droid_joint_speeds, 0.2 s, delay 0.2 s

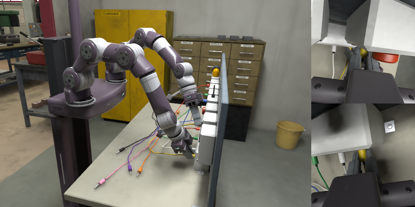R joints 10 38 43 71 78 26 -76, 566 -180 53, 41 37 -84, 0 -92 -40, 13. L joints -33 57 -8 73 3 29 34, 587 -166 202, 39 -29 -87, -1 -95 31, 13. Torso joints 724. Base. Camera 634 -1025 591, -24 91 -35, 96 27 2

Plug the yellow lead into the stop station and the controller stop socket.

[-0.02, 0.13, -0.12, -0.09, -0.09, -0.01, 0.11, 1.00, 0.02, 0.07, -0.02, -0.10, 0.02, 0.04, -0.03, 1.00, 0.000, -0.002, 0.000, 0.00]
